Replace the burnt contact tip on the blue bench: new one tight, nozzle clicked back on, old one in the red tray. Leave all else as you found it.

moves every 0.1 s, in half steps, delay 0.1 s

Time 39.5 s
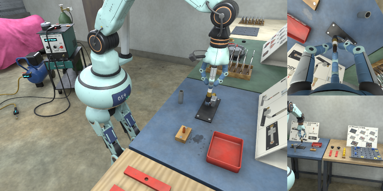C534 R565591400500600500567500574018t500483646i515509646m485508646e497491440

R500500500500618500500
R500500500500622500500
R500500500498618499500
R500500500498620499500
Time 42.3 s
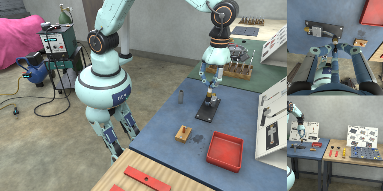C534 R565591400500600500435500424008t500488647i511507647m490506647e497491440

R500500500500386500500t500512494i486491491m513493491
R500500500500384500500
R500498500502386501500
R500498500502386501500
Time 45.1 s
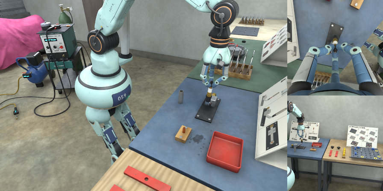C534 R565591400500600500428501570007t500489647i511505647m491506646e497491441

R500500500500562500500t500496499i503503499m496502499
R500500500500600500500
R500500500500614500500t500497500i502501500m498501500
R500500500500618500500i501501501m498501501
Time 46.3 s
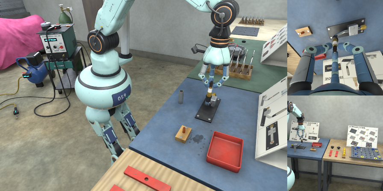C534 R565591400500600500600500506017t500483646i514508647m486508646e497491440

R500500500498622499500
R500500500500618500500
R500500500500618500500
R500500500498618499500
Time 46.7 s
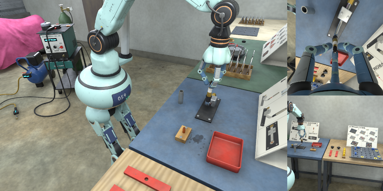C534 R565591400500600500567500426017t500483646i514508647m486508646e498491440

R500500500498622499500
R500500500498618499500
R500500500498622499500
R500500500499622497500
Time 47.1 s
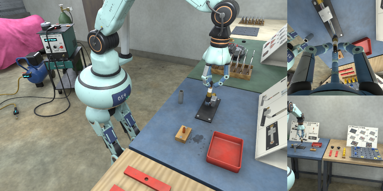C534 R565591400500600500483500401017t500483646i514508647m486508646e497491440

R500500500501618498500
R500500500500616500500
R500500500499592502500
R500500500498564499500
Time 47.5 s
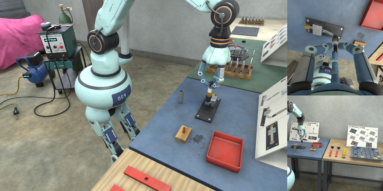C534 R565591400500600500415500448017t500483646i514508647m486508646e498491440

R500500500498534499500
R499500502500510500500
R500500500
hold
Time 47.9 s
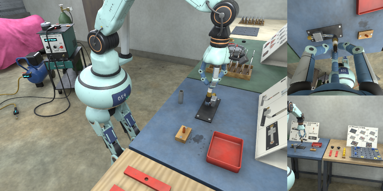C534 R565591400500600500405500468017t500483646i514508647m486508646e497491440

hold
hold
R500500500500498500500t500505500i496497500m504498500
R500500500500494500500
R500500500500490500500i496497500m504498500
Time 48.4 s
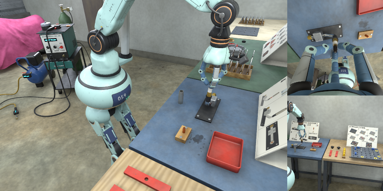C534 R565591400500600500406500466013t500485646i513507647m487507646e497491440

R500500500500480500500t500505500i495497500m504498500
R500500500500444500500i499500500m504498500
R500500500500406500500t500501499i498499498m501499499
R500500500502386501500t500504497i493495495m507496496
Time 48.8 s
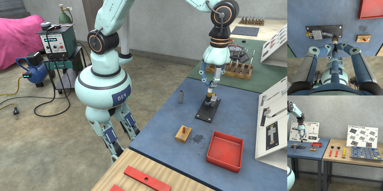C534 R565591400500600500428500431007t500489647i511506647m490506647e497491440

R500500500502384501500t500508495i487492492m511494492
R500500500500384500500t500510494i485491491m514492491
R500498500500386500500i486492492
R502498501502382501500t500509495i487492492m513493492
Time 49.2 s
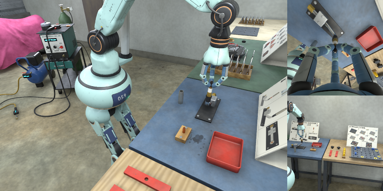C534 R565591400500600500494500400005t500490646i509505646m491505646e497491440

R500498500502382501500
R500498500500384500500
R502498501500382500500
R502498501502384501500
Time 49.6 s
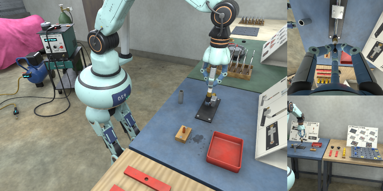C534 R565591400500600500574500433005t500490646i509505646m491505646e497491440

R500498500502384501500
R499498502500382500500
R499498502500384500500
R500498500502382501500
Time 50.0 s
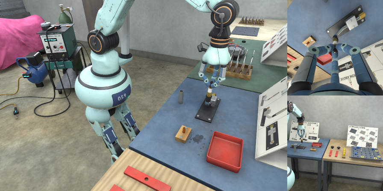C534 R565591400500600500599500513005t500489646i509505646m491505646e497491440

R500498500502382501500
R499498502500382500500
R499498502500384500500
R502498501500382500500
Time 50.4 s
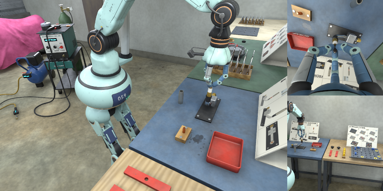C534 R565591400500600500554500584005t500489646i509505646m491505646e497491440

R500496500500392500500
R499492502500432500500
R500490500500474500500
R500492500
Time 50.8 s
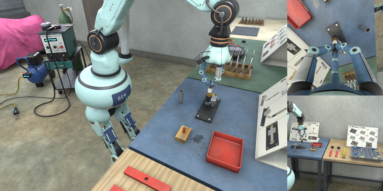C534 R565590400500600500494500600005t500489646i509504646m491505646e497491441

R500498500
hold
hold
R499484497499498502500
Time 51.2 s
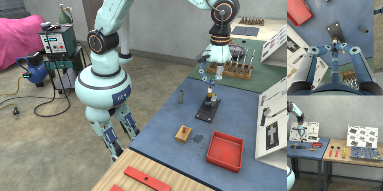C534 R565589400500600500493500600005t500489646i509504646m491505646e497491441

R499468490499494502500
R502464461500492500500i487494493
R503474430500494500500
R506488408500492500500
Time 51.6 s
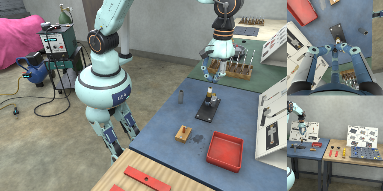C534 R565583392500600500489500599005t500489646i510504646m491505646e497492438

R507496399500490500500
R507504396500492500500
R506510398500492500500
R504530404498490499500
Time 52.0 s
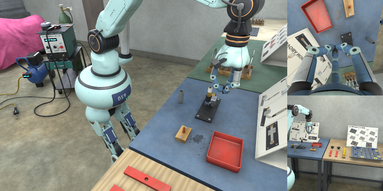C534 R567583370500600501482499598005t500490646i510505646m491505646e503504425

R505554417498490499500
R503578437498492499500
R503592459498492499500
R502600479498492499500
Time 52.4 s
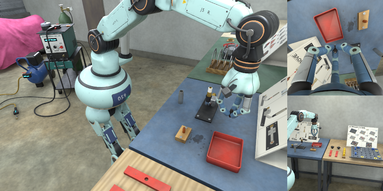C534 R568598356500600500475500597005t500490645i510505646m491505646e507519415

R501602491500494500500
R501598498
R500586500
R500562500498500499500
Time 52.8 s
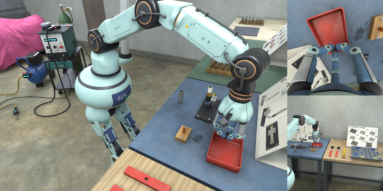C534 R568619355500600501472499596005t500490645i510505646m492505646e510528412

R500540500i486494493m512492493
R500524500t500506497i490497495m507494495
R500514500
R500506500
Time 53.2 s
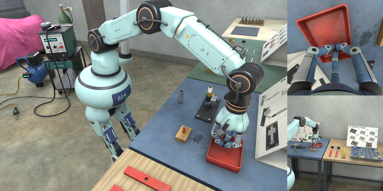C534 R568625355500600500472500596005t500489646i509505646m491505646e511530411

R500502500m509495495
hold
hold
hold
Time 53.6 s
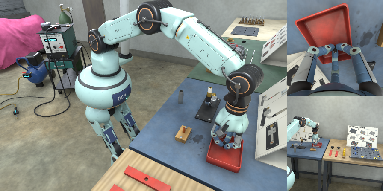C534 R568626355500600500472500596005t500489646i509505646m491505646e511530411

Rt500503499i495498498m504497498
R500502500t500499500i499500500m500499500
Rt500498500i502501500m498501500
Rt500496500i504502500m497502500
Rt500494500i507504500m495504500
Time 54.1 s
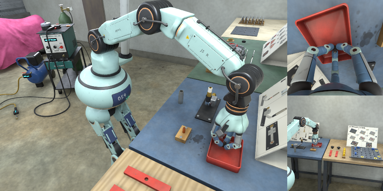C534 R568626355500600500472500596011t500486646i512507647m488506646e511530411

Rm495503500
Ri504502500
Ri501501500
Rt500499501i501501500m498501501
hold
R500494500
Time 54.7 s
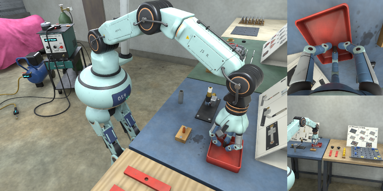C534 R568626355500600500472500596020t500481647i516509646m484509646e511531411

R500484500m498501501
R499464502500502500500
R499442502500506500500m500501500
R483430511500518500500m501500500
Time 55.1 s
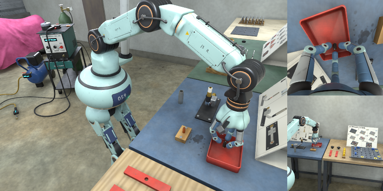C534 R568618355500600500474500597022t500481647i517510647m483510647e510527412

R453436527500536500500
R426452539500550500500
R410478548500558500500
R407498553502560501500
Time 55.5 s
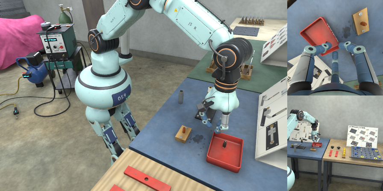C534 R554608362501600499508501600022t500481647i517510647m484510647e500507419

R404508554502560501500
R418522544502554501500
R448544528502544501500
R473558516501532503500
